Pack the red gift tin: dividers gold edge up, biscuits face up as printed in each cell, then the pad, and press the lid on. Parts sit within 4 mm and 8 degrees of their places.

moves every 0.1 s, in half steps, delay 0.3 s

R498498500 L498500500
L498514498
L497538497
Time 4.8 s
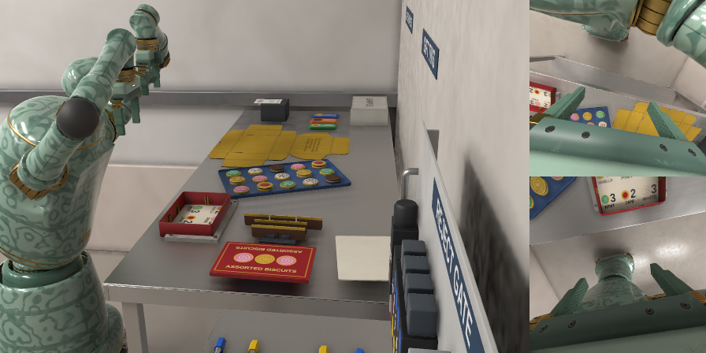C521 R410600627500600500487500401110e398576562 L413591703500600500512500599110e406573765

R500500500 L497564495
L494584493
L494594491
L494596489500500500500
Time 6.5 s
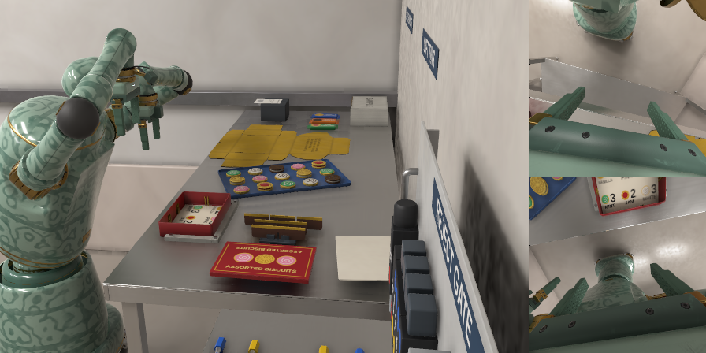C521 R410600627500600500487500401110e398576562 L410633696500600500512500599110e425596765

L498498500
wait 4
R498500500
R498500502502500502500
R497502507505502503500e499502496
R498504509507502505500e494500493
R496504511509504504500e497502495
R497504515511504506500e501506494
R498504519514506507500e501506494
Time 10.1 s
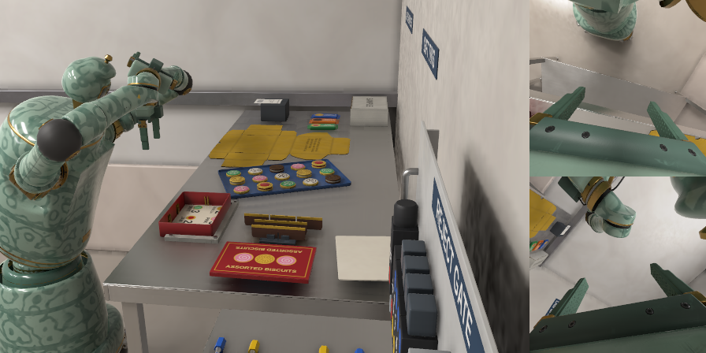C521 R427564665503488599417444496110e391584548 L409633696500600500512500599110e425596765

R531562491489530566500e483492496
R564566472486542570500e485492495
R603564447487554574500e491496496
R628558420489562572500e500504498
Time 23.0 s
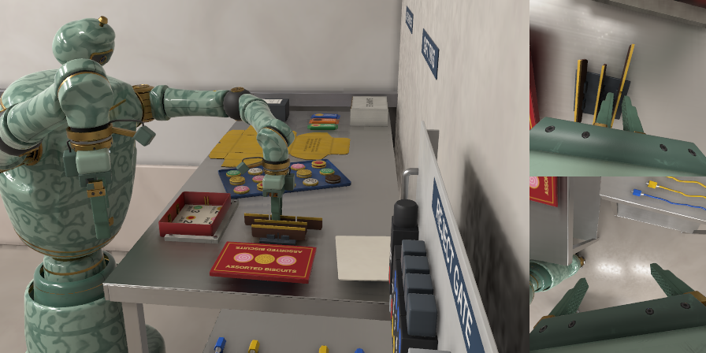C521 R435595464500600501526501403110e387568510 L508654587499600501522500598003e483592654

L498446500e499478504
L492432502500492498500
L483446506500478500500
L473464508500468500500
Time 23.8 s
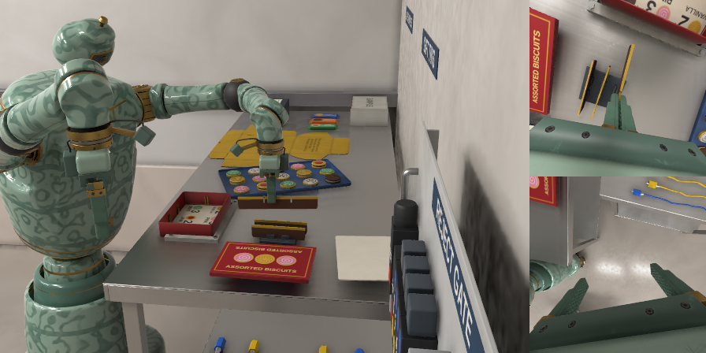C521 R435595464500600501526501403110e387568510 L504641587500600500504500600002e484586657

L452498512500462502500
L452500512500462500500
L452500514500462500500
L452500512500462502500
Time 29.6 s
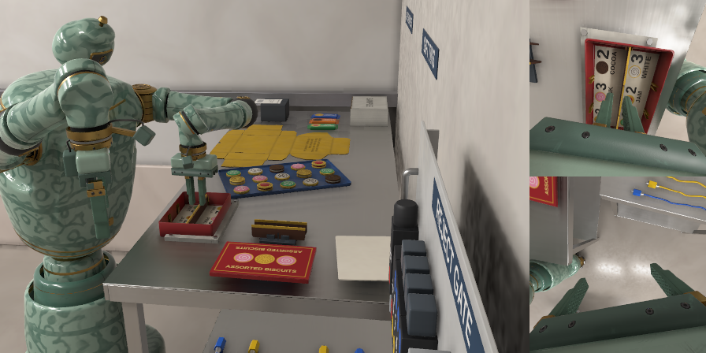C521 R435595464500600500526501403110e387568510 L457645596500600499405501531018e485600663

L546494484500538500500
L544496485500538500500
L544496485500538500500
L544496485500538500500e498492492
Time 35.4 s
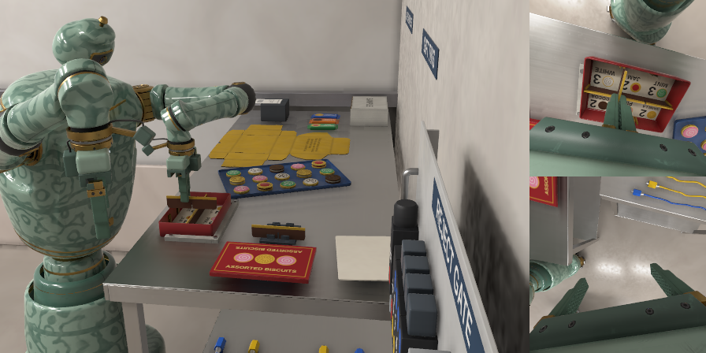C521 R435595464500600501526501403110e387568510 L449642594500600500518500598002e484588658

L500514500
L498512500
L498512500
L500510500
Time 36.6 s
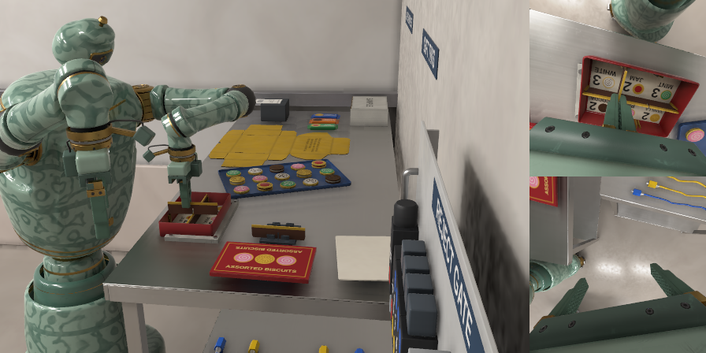C521 R435595464500600501526501403110e387568510 L450645593500600500518500598002e484591657

L495502503
L492498500
L493498497
L497498495
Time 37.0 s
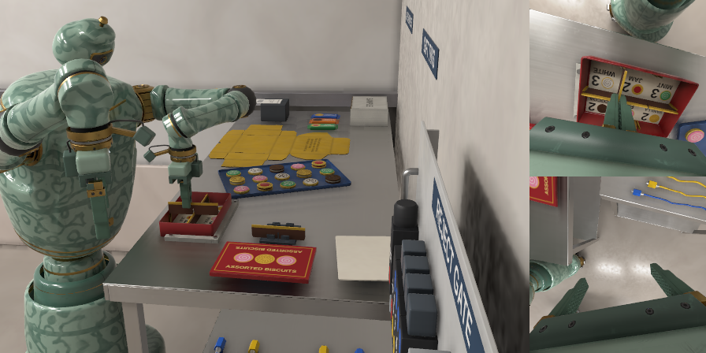C521 R435595464500600501526501403110e387568510 L450646594500600500518500598002e484591658

L501500494
L503500497
L506498499
L505498503
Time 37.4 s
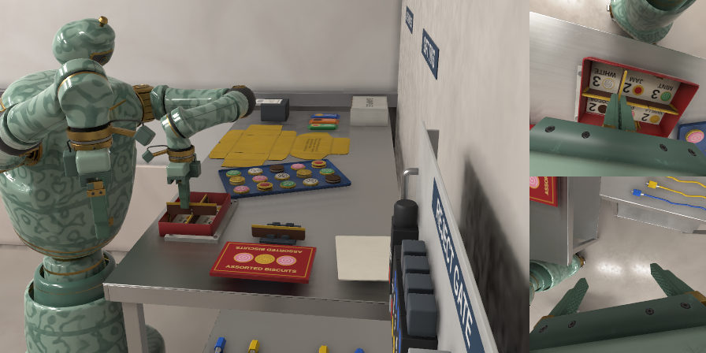C521 R435595464500600500526501403110e387568510 L449646593500600500518500598002e484591657

L503500505
L499502504
L497502503
L496502501
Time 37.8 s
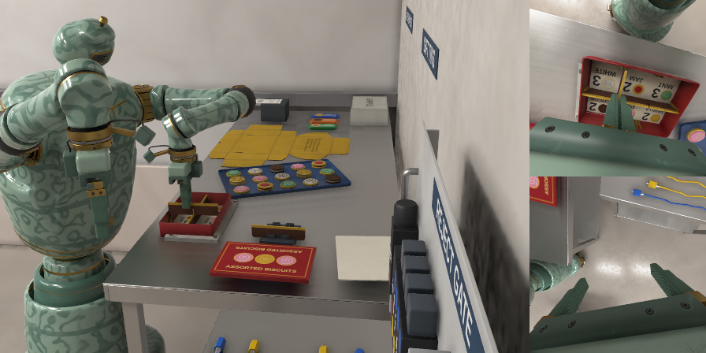C521 R435595464500600501526501403110e387568510 L450646593500600500518500598002e484591657

hold
hold
hold
L498510502
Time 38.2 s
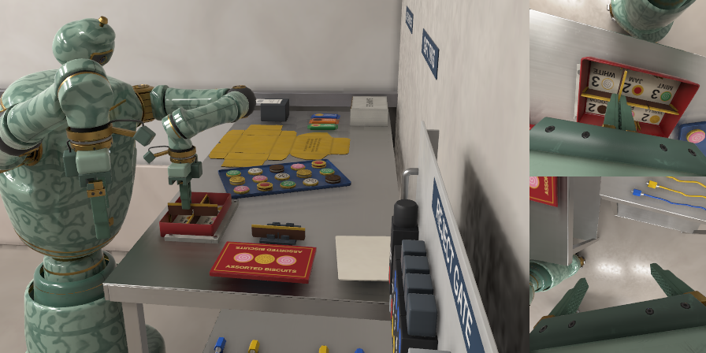C521 R435595464500600501526501403110e387568510 L450646593500600500518500598002e484591657

L498520502
L498522500
L500514500
L500506500
hold
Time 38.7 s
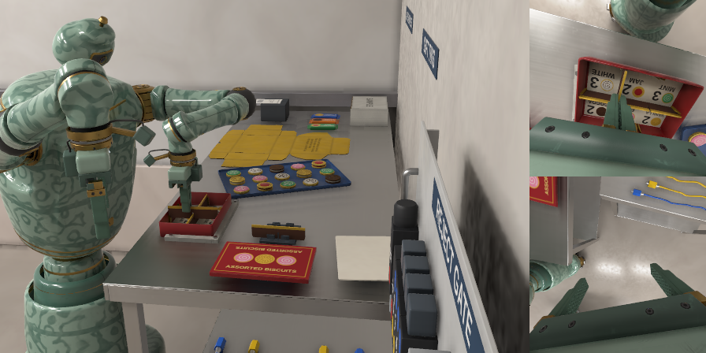C521 R435595464500600501526501403110e387568510 L450649593500600500518500598002e484592657

L498500500
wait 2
L500508502
L500518502
L498518500
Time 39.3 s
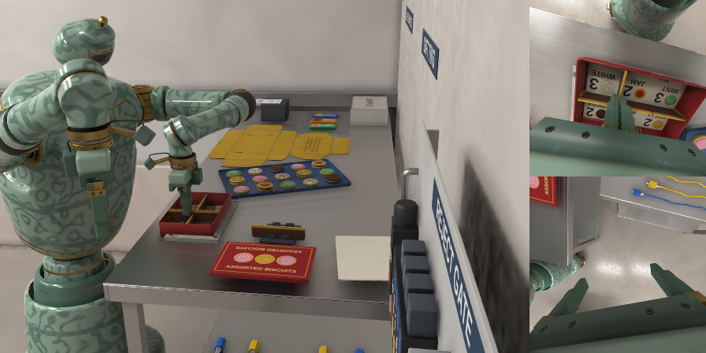C521 R435595464500600501526501403110e387568510 L450651593500600500518500598002e484594657

L498512500
hold
hold
hold
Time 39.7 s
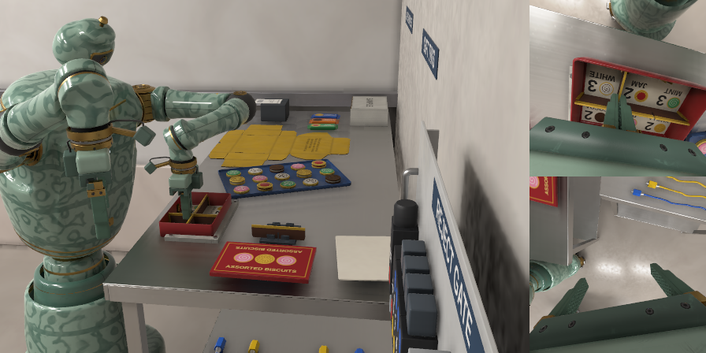C521 R435595464500600501526501403110e387568510 L450654593500600500518500598002e484595657

L500504500500500500516
hold
hold
hold
L498484502
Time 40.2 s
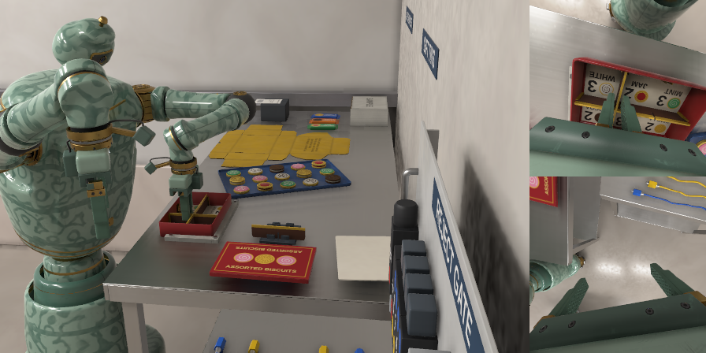C521 R435595464500600501526501403110e387568510 L450654593499600500518500598018e484595657

L498462502
L517448494
L549448479500502500500
L575460468e498474500
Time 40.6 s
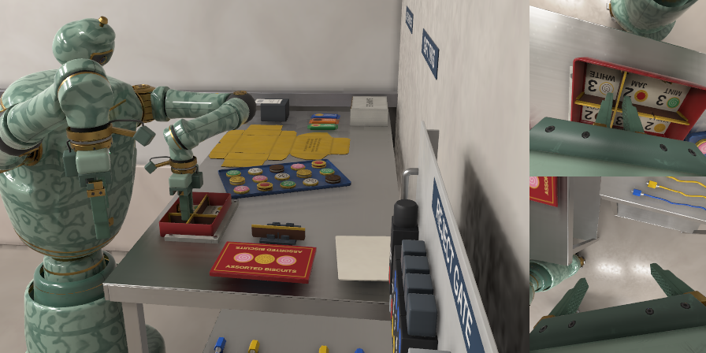C521 R435595464500600501526501403110e387568510 L450652593500600500518500598018e484595657

L589478465500502500500e497486497
L596490461
L598494461500502498500
L598494461
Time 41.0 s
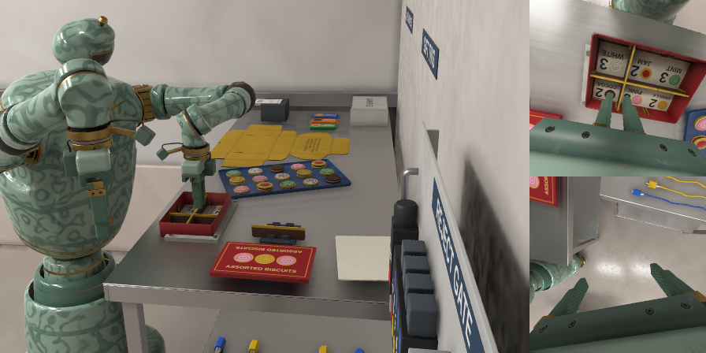C521 R435595464500600500526500403110e387568510 L461643588499600500519500598018e484588658

L598494461498502498500
L598494459
L596500461500502498500
L585502466500502498500
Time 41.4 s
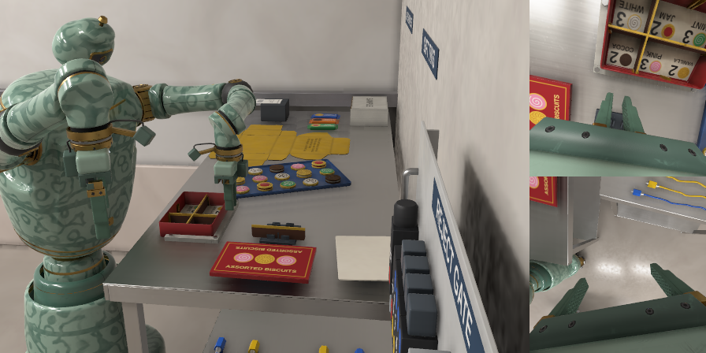C521 R435595464500600500526500403110e387568510 L482642580499600501520500598018e483586654

L566502472
L541502483
L517504492
L502506498
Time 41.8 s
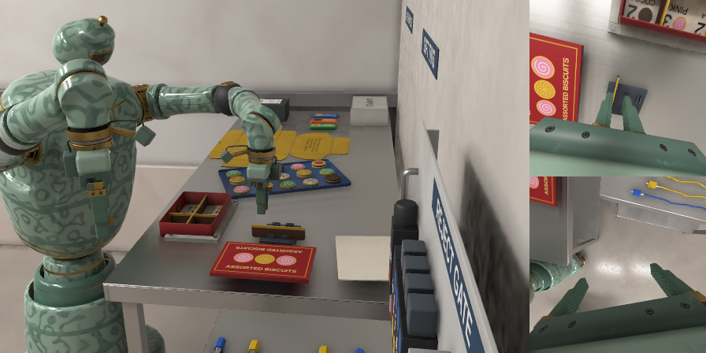C521 R435595464500600500526500403110e387568510 L501642573499600501521500598018e478585643

hold
hold
hold
L500522502
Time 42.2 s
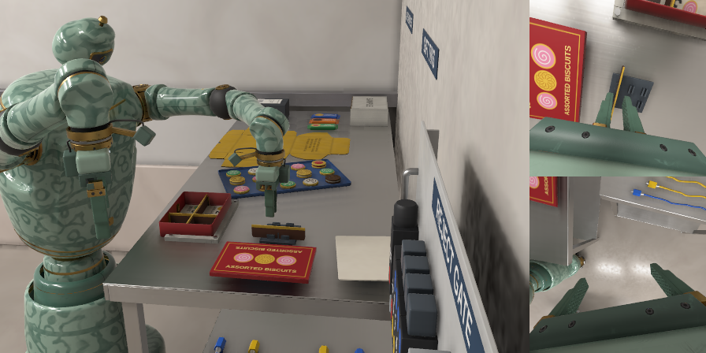C521 R435595464500600500526501403110e387568510 L504643571499600500521500598018e475586637

L500544502
L500552500
L500542500
L500524500
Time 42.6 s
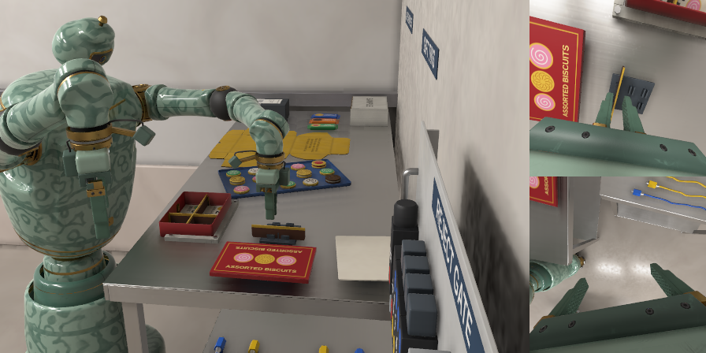C521 R435595464500600501526501403110e387568510 L505646571499600500521500598018e476587638

hold
L498500500
hold
L498498502500500500482
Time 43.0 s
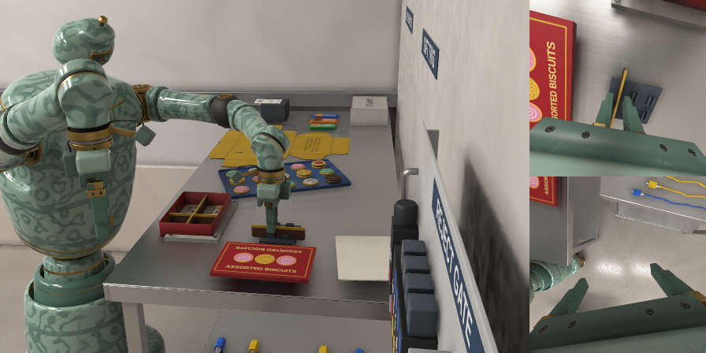C521 R435595464500600501526501403110e387568510 L505654571499600500521500598018e476592637

hold
hold
hold
L500494500
L500464500
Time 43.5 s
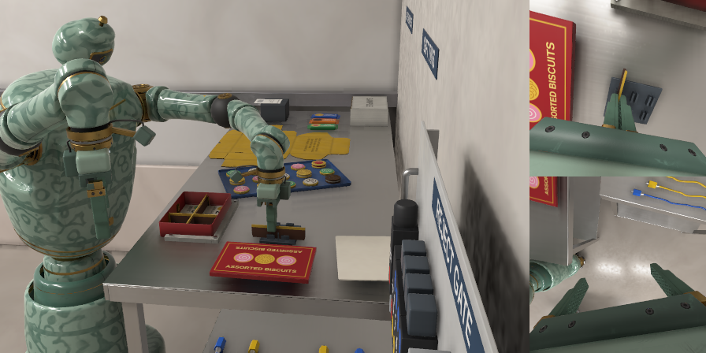C521 R435595464500600501526501403110e387568510 L505654571499600500521500598002e476592637

L495434503
L472426520e518462535
L449440538
L431464551500498500500
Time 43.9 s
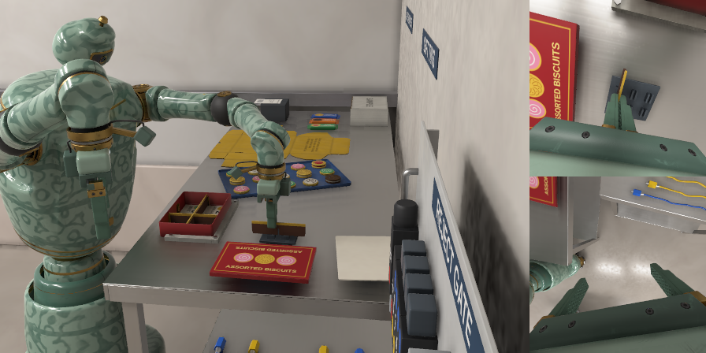C521 R435595464500600501526501403110e387568510 L505649571500600500521500598002e476591637

L418486558
L413498562
L415502561503498503500
L415502561
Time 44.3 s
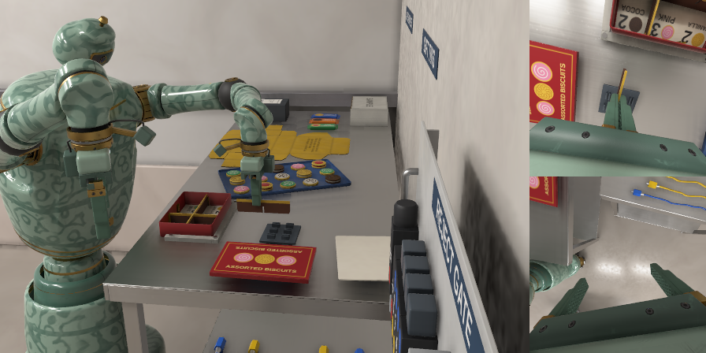C521 R435595464500600501526501403110e387568510 L494639579501600500521500598002e481584649

L415502561
L413502562
L415504561500498502500e506516538
L417508561e504518530
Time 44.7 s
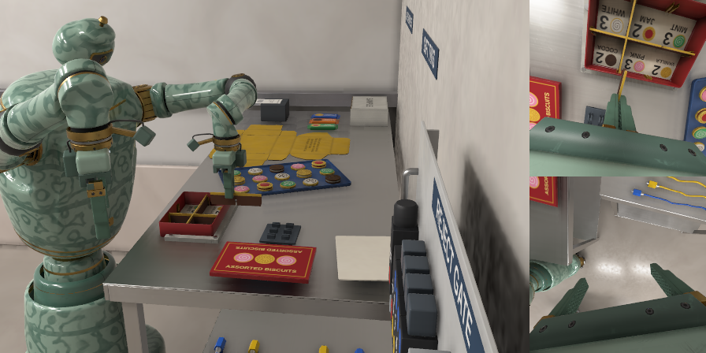C521 R435595464500600501526501403110e387568510 L476638591500600500520500598002e485583662

L420512558502498502500e505520523
L436512546
L456510532
L475508516
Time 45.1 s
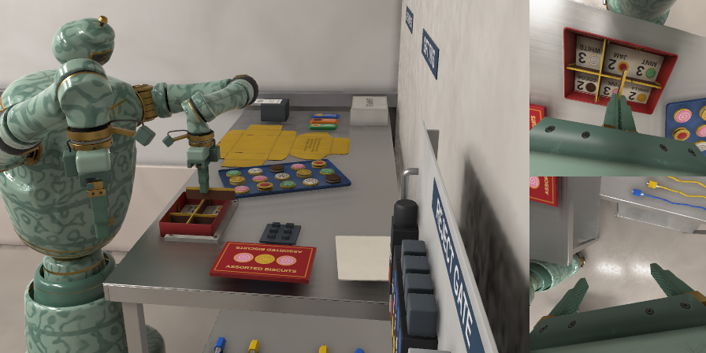C521 R435595464500600501526501403110e387568510 L459639604500600499519500598002e486586671

L489506506
hold
hold
L500500500
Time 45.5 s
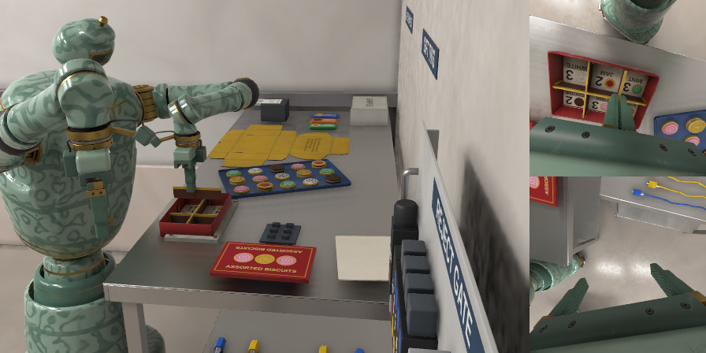C521 R435595464500600501526501403110e387568510 L451641609500600500518500598002e487588673

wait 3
L505502503
L511504504498498498500
L509508504
L502512502
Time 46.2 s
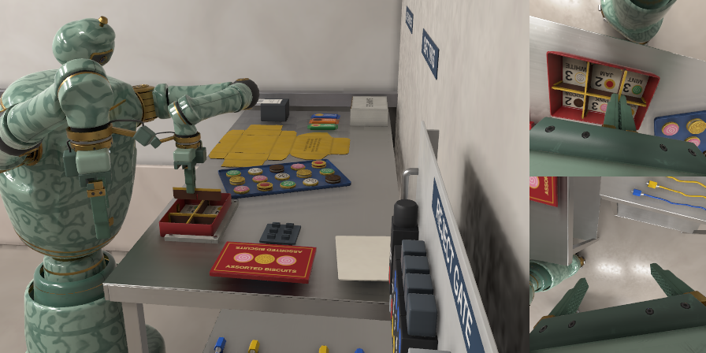C521 R435595464500600501526501403110e387568510 L451642610499600500518500598002e487589673

L500512500
L498512500
L498510502
L498506500
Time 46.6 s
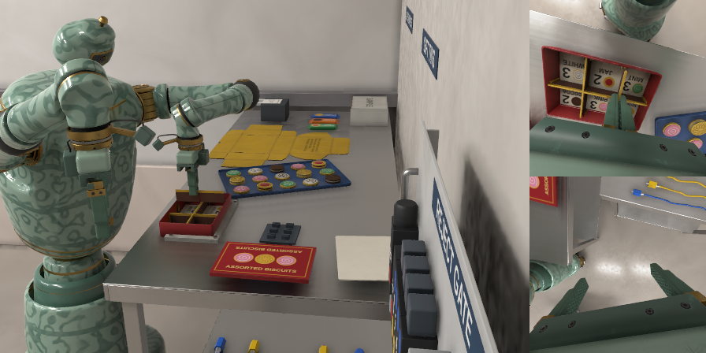C521 R435595464500600501526501403110e387568510 L453644610500600500518500598002e487590675

L500502500
hold
hold
hold
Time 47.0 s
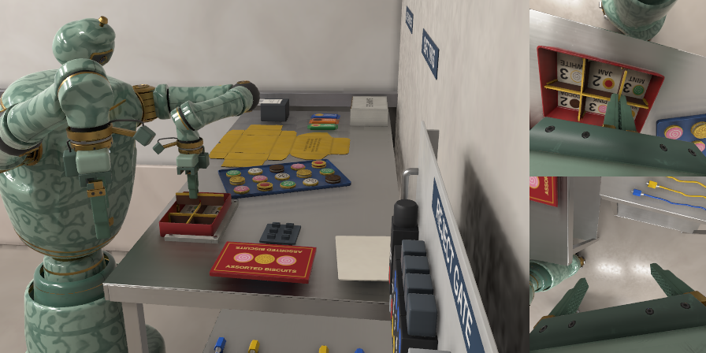C521 R435595464500600501526501403110e387568510 L453646610500600499518501598002e487591674

L498510500
L498520500
L498520502
L500514502
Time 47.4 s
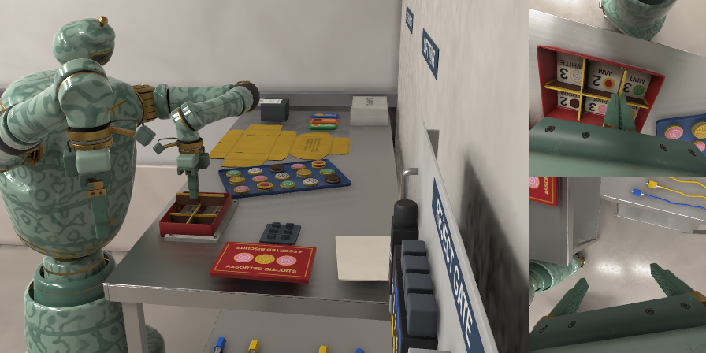C521 R435595464500600501526501403110e387568510 L453646610500600499517501598002e487591674

L500506500
hold
hold
L502504500
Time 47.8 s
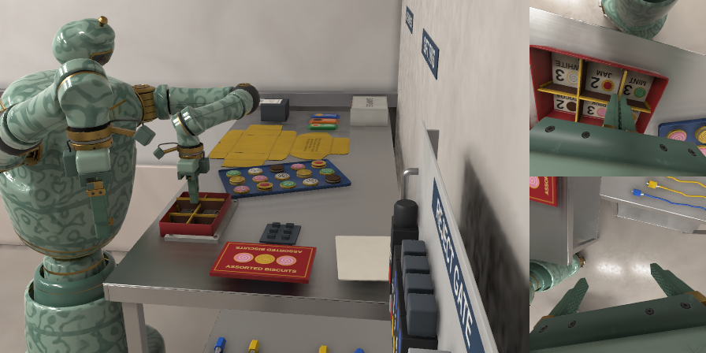C521 R435595464500600500526500403110e387568510 L453649610500600499518501598002e487593675

L504500499
L502500502
L501500504
L497500505
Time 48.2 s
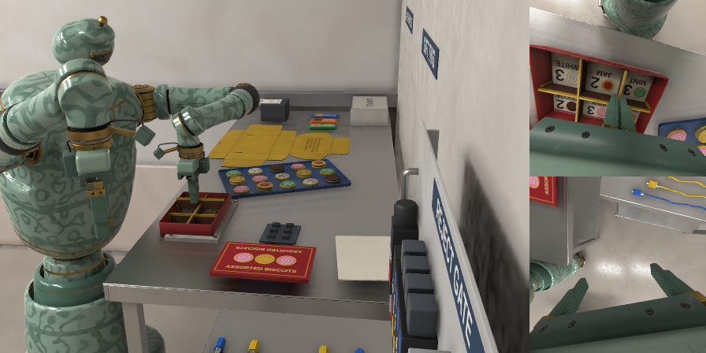C521 R435595464500600501526501403110e387568510 L453649610500600500518500598002e487593674

L495500505
L494500501
L493500497
L497498495
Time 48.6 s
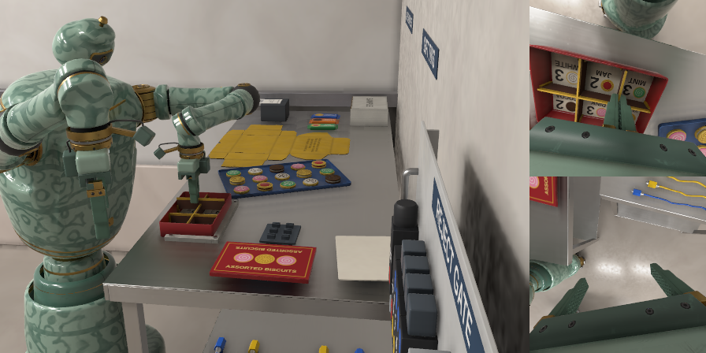C521 R435595464500600501526501403110e387568510 L453650610500600499517501598002e487593675

L501498494
L503498495
L505500497
L506500501
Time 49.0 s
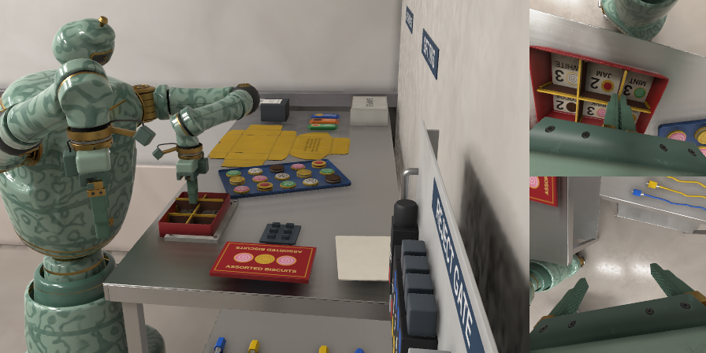C521 R435595464500600501526501403110e387568510 L452650610500600500517500598002e487593674

L505500503
L501502504
L498502502
L497502503
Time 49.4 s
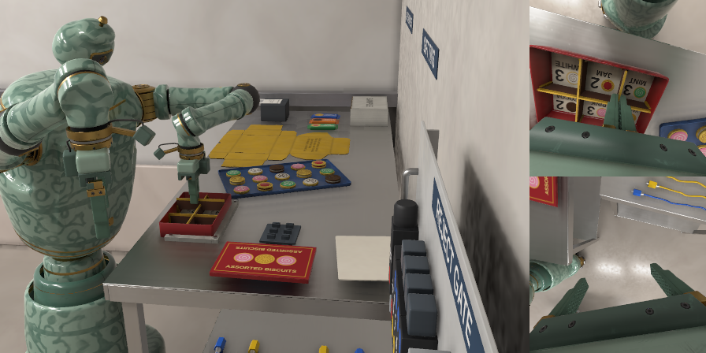C521 R435595464500600501526501403110e387568510 L453650610500600500518500598002e487593674

hold
hold
hold
L500510500
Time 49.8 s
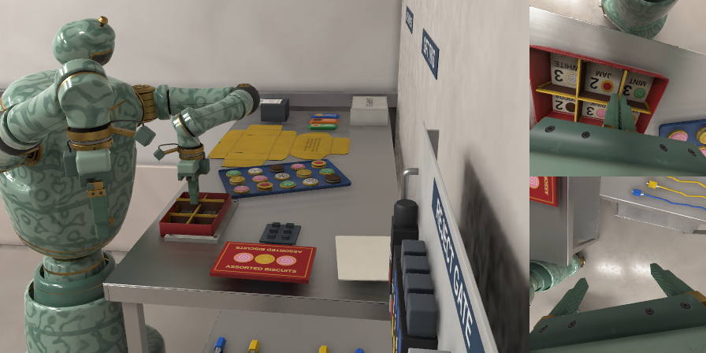C521 R435595464500600501526501403110e387568510 L453650610500600499518501598002e487593674

L500518500
L500518500
L498512500
L498506500
hold
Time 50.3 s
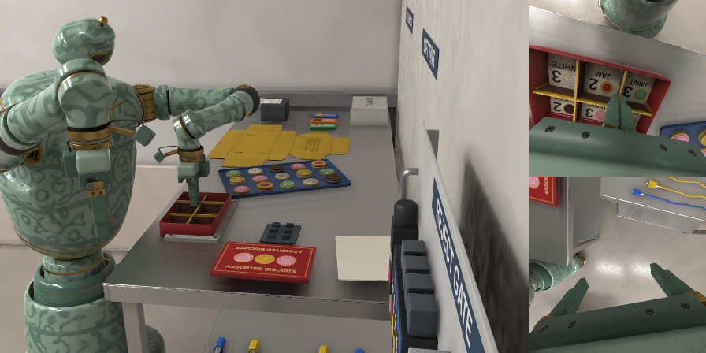C521 R435595464500600501526501403110e387568510 L453652610500600500518500598002e487594674

hold
L500504502500500500516
hold
hold
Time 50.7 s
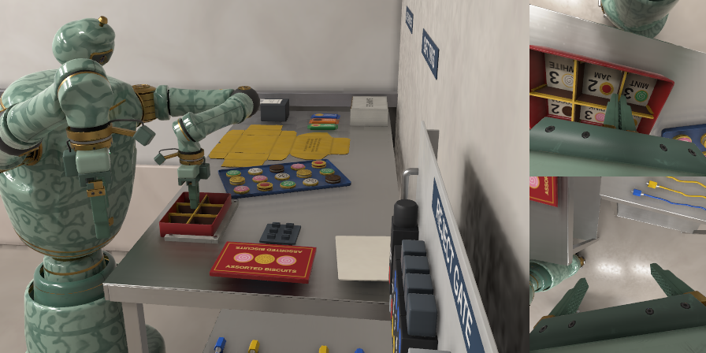C521 R435595464500600500526500403110e387568510 L453654610500600500518500598002e487595674

L498498500
L498484500
L498460500
L501452506500492498500
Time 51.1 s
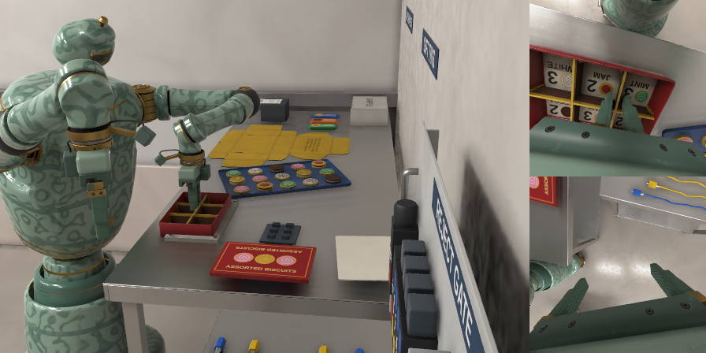C521 R435595464500600501526501403110e387568510 L453654610500600500518500598018e487596675

L505462515500478500500
L509476523500466500500
L512482528500462500500
L514486530500462500500
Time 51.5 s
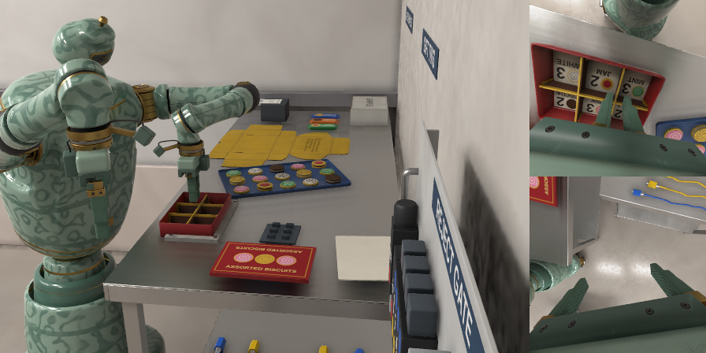C521 R435595464500600501526501403110e387568510 L453647611500600499513501599018e487592675

L517490533500462500500
L520496537500462500500
L520498537500462500500
L520500537502462500500
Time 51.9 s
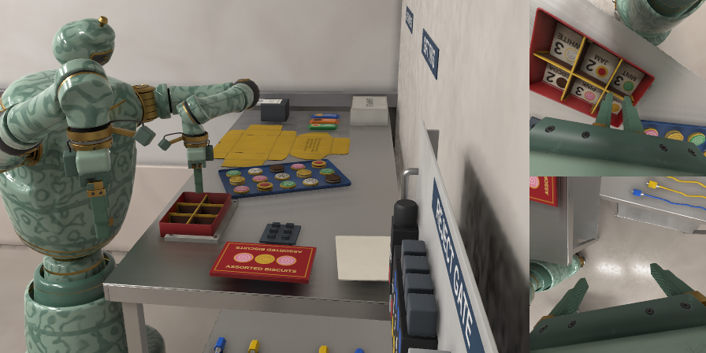C521 R435595464500600501526501403110e387568510 L456643617500600499486501599018e487591682

L520500535502462500500
L520498535500462500500
L520498535500462500500
L522500538500462500500
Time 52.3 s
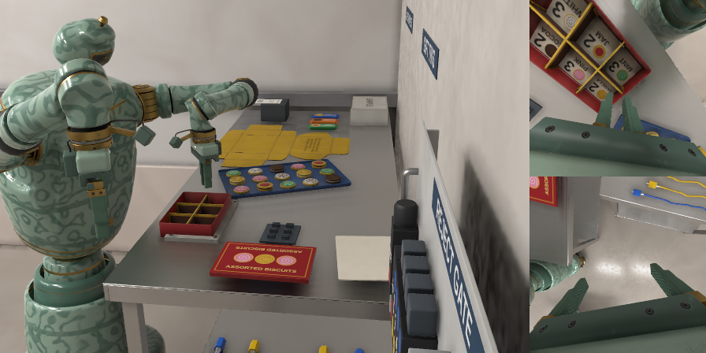C521 R435595464500600501526501403110e387568510 L461643624500600500458500591018e486592692

L524500544500462500500
L525498548500462500500
L525498548500462500500
L524500544500462500500
